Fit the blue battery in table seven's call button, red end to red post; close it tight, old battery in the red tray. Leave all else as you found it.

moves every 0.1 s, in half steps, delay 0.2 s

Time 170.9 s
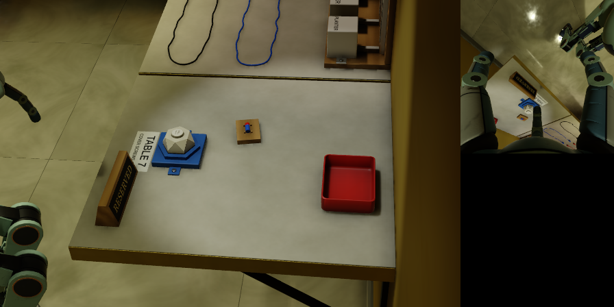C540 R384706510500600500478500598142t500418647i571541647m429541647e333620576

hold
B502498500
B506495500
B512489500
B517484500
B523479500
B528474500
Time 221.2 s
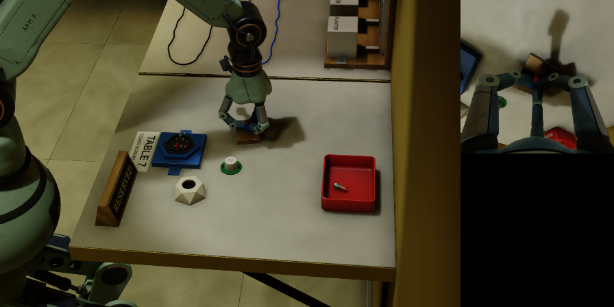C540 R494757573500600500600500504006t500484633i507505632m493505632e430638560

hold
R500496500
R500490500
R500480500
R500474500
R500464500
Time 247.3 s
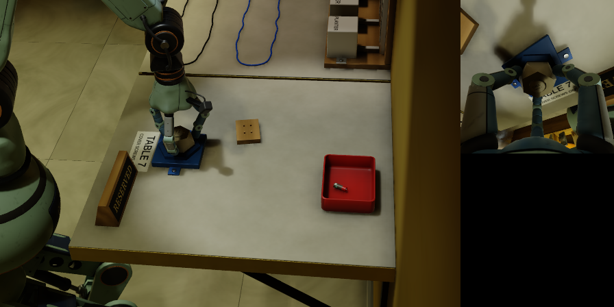C540 R457751560500600500406500465059t500463646i533518647m468518647e402621554

R500500500500408500500
R500500500500394500500
R500500500500392500500
R500500500500392500500
R500500500500392500500
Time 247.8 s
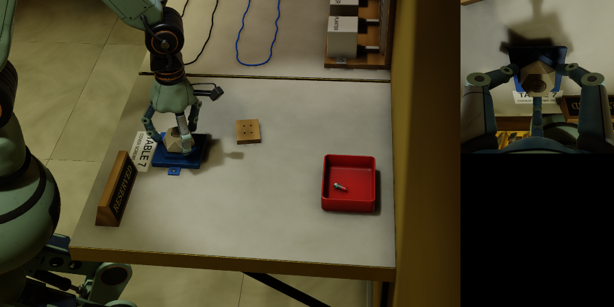C540 R457751560500600500446500416070t500457646i537521647m463522647e402621554

R500500500501392502500
R500500500501392502500
R500500500500392500500
R500500500500392500500
R500500500500392500500
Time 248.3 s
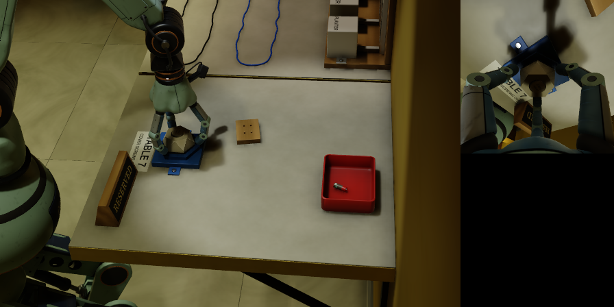C540 R457751560500600500544500410070t500457646i537521647m463522647e402621554

R500500500500392500500
R500500500500390500500
R500500500501390502500
R500500500501392502500
R500500500500392500500
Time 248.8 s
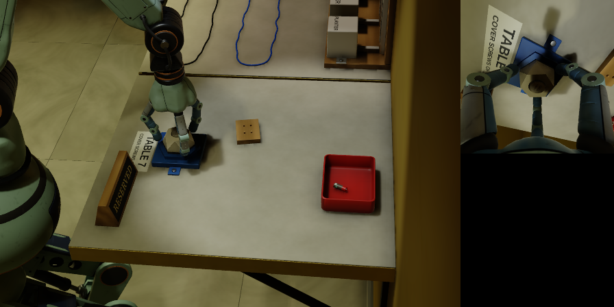C540 R457751560500600500600500490070t500457646i537521647m463522647e402621554

R500500500500392500500
R500500500500390500500
R500500500500390500500
R500500500500398500500
R500500500500436500500
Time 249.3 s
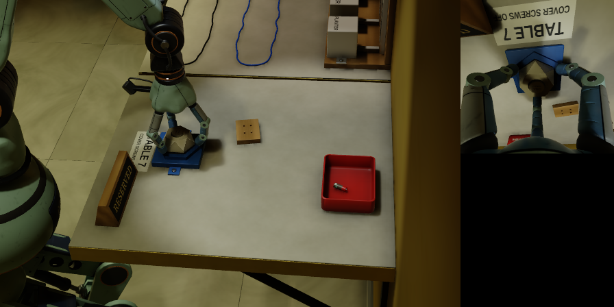C540 R457751560500600500569500573070t500457646i537521647m463522647e402621554

hold
hold
R500500500500500500500
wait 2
Rt500505500i495498500m505497500
hold
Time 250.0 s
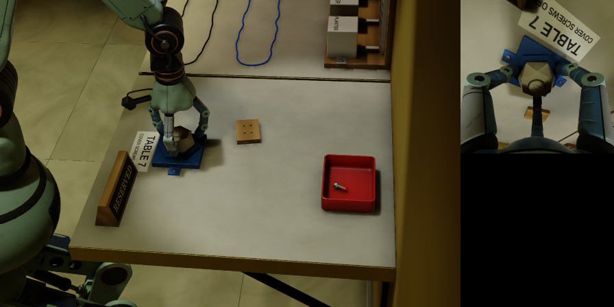C540 R457751560500600500516500599070t500457646i537521647m463522647e402621554

Rt500505500
Rt500505500i496497500m505497500
Rt500505500i496497500m505497500
R500500500500502500500t500502500i496497500m505497500
R500500500500504500500i499500500m501499500
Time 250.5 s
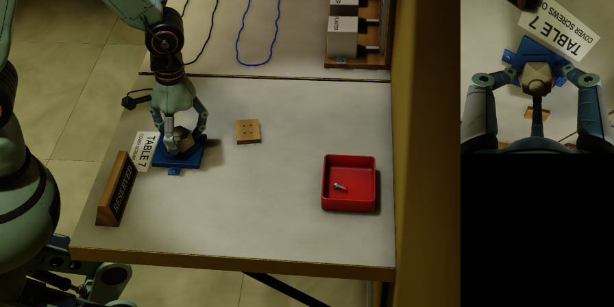C540 R457751560500600500516500599058t500463646i532519647m468519647e402621554

R500500500500510500500t500507498i492496497m508495497
R500500500500528500500t500513496i484491494m516491494
R500500500500548500500t500517495i480489492m520488492
R500500500500574500500
R500500500500594500500
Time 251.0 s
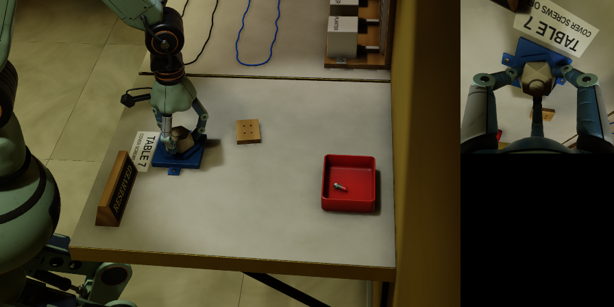C540 R457751559500600500531500595052t500465646i530517646m471517647e402621554

R500500500500604500500m519488492
R500500500500606500500
R500500500500606500500
R500500500500606500500
R500500500500604500500
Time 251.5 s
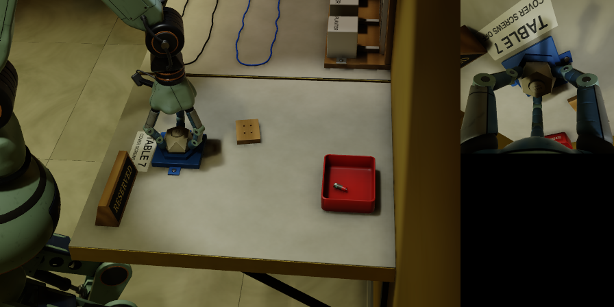C540 R457751559500600500590500544052t500466646i529517646m471517646e402621554

R500500500500604500500
R501500502500606500500
R501500502500606500500
R500500500499606498500
R500500500499606498500
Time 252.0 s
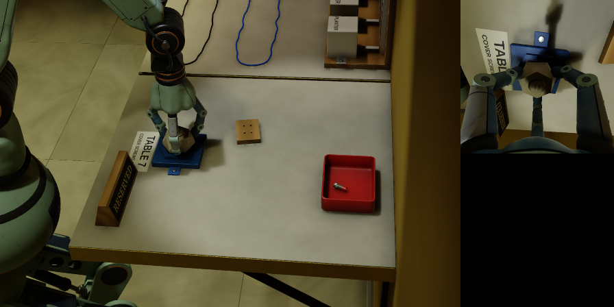C540 R457751559499600500580501440052t500466646i529517646m471517646e402621554

R501500502500604500500
R501500502500606500500
R501500502500606500500
R500500500500606500500
R500500500500606500500
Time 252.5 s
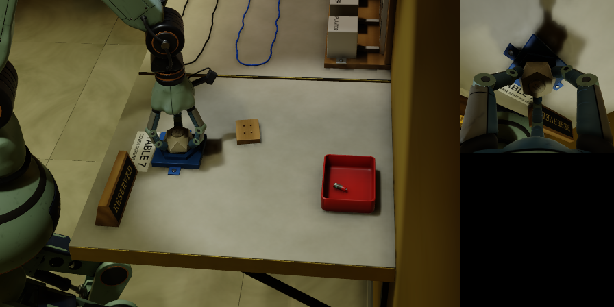C540 R457751559500600500504500400052t500466646i529517646m471517646e402621554

R501500502499604498500
R501500502499606498500
R500500500500598500500
R500500500500562500500
R501500502500522500500
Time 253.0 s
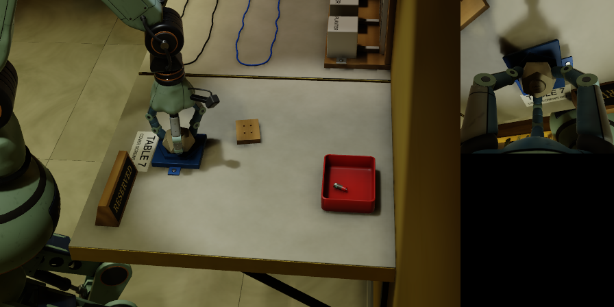C540 R457751559500600500413500450052t500466646i529517646m471518646e402621554

Ri481489493m518487492
hold
Rt500511497i485491495m514490495
Rt500504499i495497499m505496499
Rt500499500i501500500m499501500
Rt500497500i502501500m497502500
R500500500500496500500t500495500i504502500m496502500
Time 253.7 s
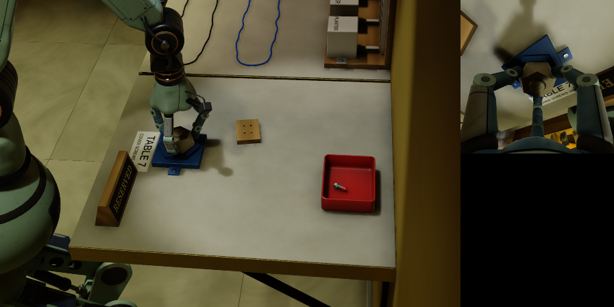C540 R457751559500600500406500467053t500466646i530517646m471518647e402621554

R500500500500486500500t500492500i506504500m492503500
R500500500500472500500t500494500m494502500
R500500500500440500500t500497500i503502500
R500500500500408500500
R500500500500394500500
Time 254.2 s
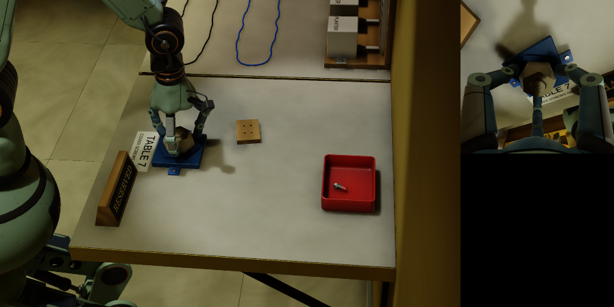C540 R457751560500600500410500457068t500458646i536521647m464521647e402621554

R500500500500392500500
R500500500500392500500
R500500500500392500500
R499500498501392502500
R499500498501390502500
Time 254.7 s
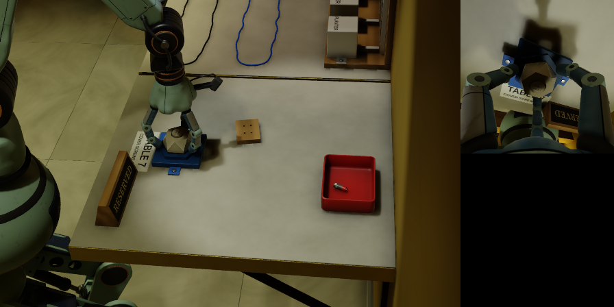C540 R457751560500600500483500401070t500457646i537522647m463521647e402621554

R500500500500392500500
R500500500500392500500
R500500500500392500500
R500500500500392500500
R500500500500392500500
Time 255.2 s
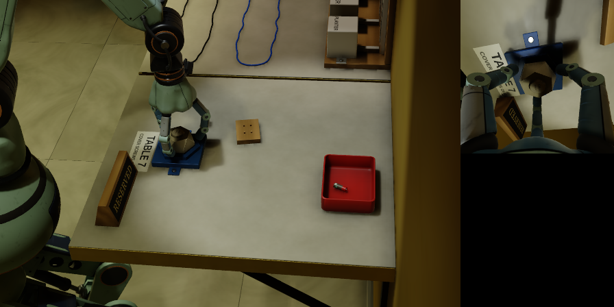C540 R457751559500600500575500434070t500457646i537522647m463521647e402621554

R500500500500392500500
R500500500500392500500
R500500500501392502500
R500500500501390502500
R500500500500392500500
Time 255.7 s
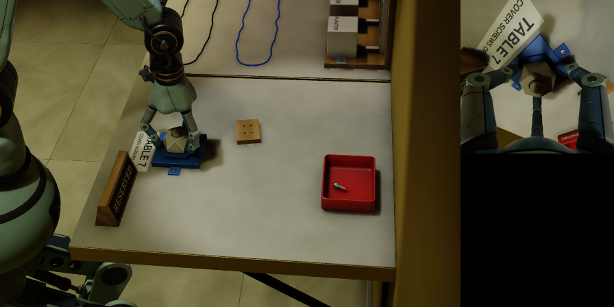C540 R457751559500600500598500519070t500457646i537522647m463521647e402621554

R500500500500392500500
R500500500500400500500
R500500500500438500500
hold
hold
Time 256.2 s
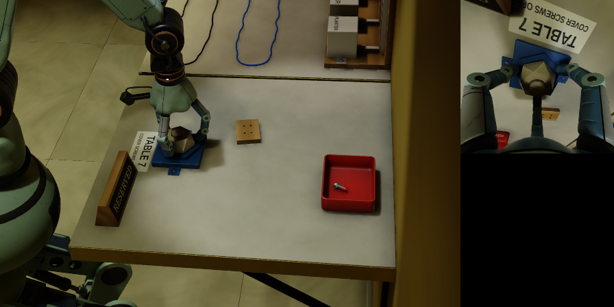C540 R457751559500600500536500593070t500457646i537522647m463521647e402621554

hold
Rt500505500i496497500m505497500
hold
Rt500505500i496497500
Rt500505500i496497500m505497500
Rt500505500i495498500m505497500
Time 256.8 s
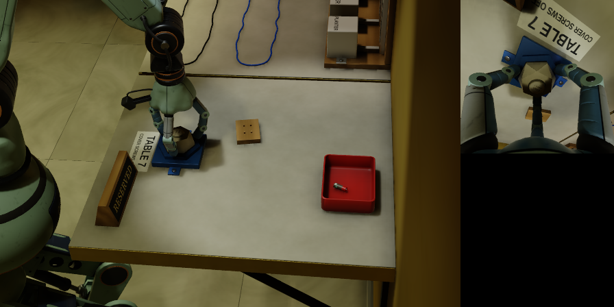C540 R457751559500600500518500598063t500461646i534520647m466520647e402621554

Rt500505500i495498500m505497500
R500500500499504498500t500499500i499499500m500500499
R500502500499510498500t500508498i489494497m512493496
R501502502500526500500t500518494i479488491m522487490
R500500500500548500500t500525491i471484486m530482486
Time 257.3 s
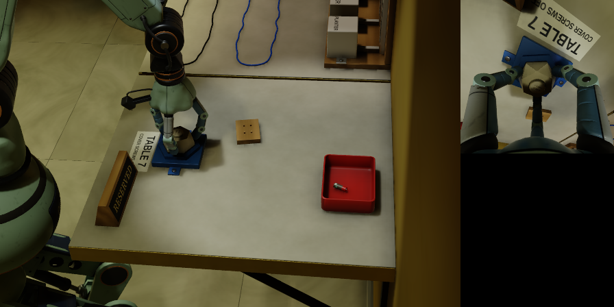C540 R457751559500600500519500598055t500465647i531518647m469518647e402621554

R500500500500576500500t500524491m528483486
R500500500500596500500
R500500500500602500500
R500500500500606500500
R500500500502608499500
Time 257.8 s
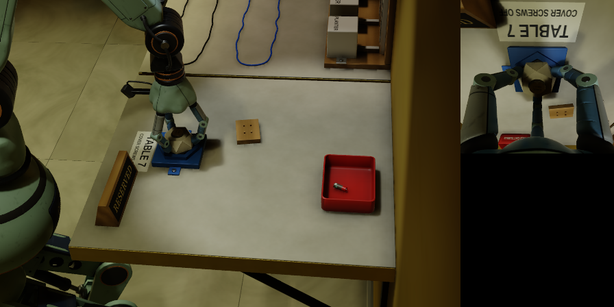C540 R457751559500600500568500574051t500466646i529516646m471517646e402621554

R500500500502606499500
R500500500500604500500
R501502502500606500500
R501502502500606500500
R500500500500608500500
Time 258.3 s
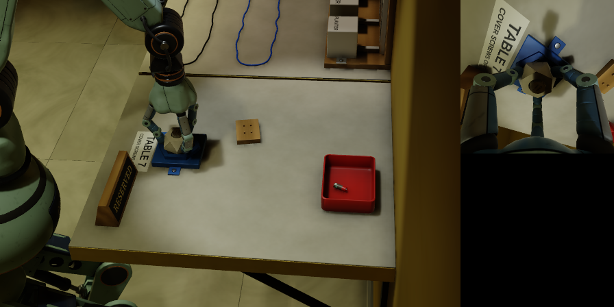C540 R457751559500600500599500483051t500466646i529516646m471517646e402621554

R500500500500606500500
R500502500499606498500
R500502500499606498500
R501500502500602500500
R501500502500586500500
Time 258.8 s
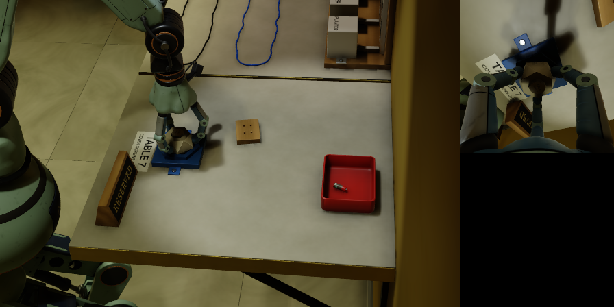C540 R457751559500600500539500408051t500466646i529516646m471517646e402621554

R501502502500566500500m527481486
R500502500500546500500
R502500499500532500500i470486486m525479486
R503500501500518500500
Ri468490486m522477487
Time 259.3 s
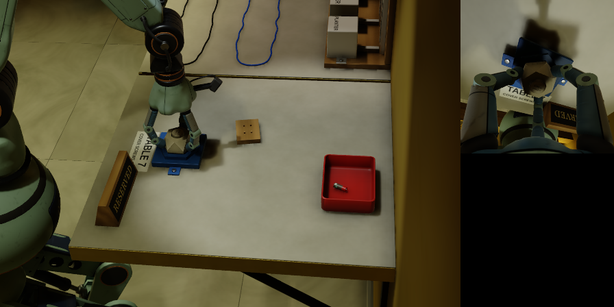C540 R457751559500600500470500404051t500467646i531515646m473519646e403621554

hold
Ri466491486m521475487
Rt500517494i476490491m519484491
Rt500506498i491497498m506493498
R504500498499500498500t500499500i501500500m499500500
R504502498499498498500t500497500i502502500m497501500
R503500501500498500500t500496500i504503500m496502500
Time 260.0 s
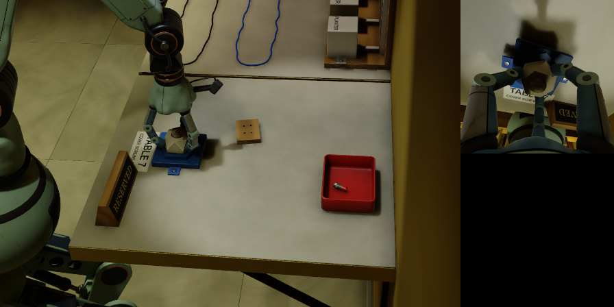C540 R456751560500600500464500407052t500466646i533514646m475521646e402621554

R503488501t500484500i512510500m484506500
R500474500t500486500i509509500m482506500
R497450499t500491500m488503500
R500430500m496500500
R500416500m500498500
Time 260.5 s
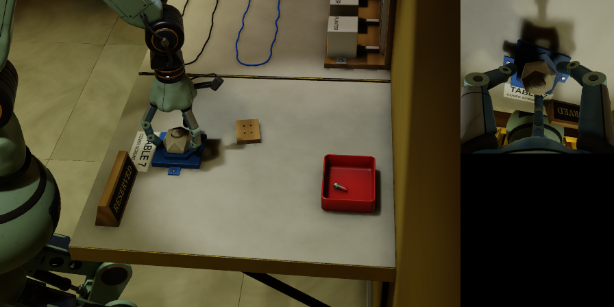C540 R457750560500600500466500406074t500455646i540520647m464525647e400621553

R500414500i500501500
R500428500
R500450500
R502474499
hold
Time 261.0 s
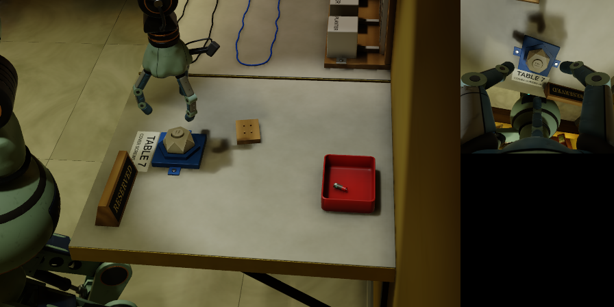C540 R457728560501600500466500406085t500450646i543524646m456525646e385617552

R500500500
hold
hold
hold
hold
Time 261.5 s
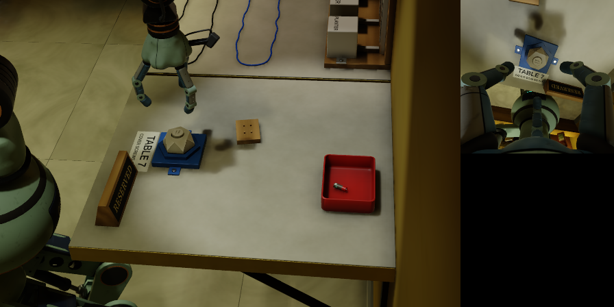C540 R457725559500600500466500406085t500450646i543525646m456525646e384616551

hold
hold
hold
hold
hold
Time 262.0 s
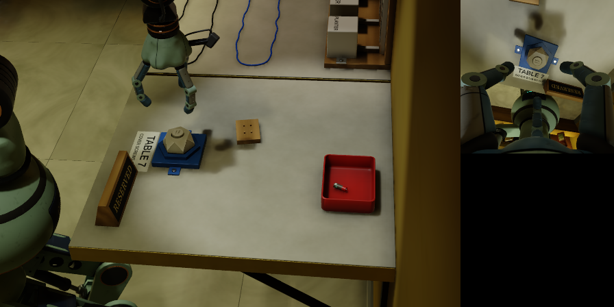C540 R457725559500600500466500406085t500450646i543525646m456525646e384616551

done
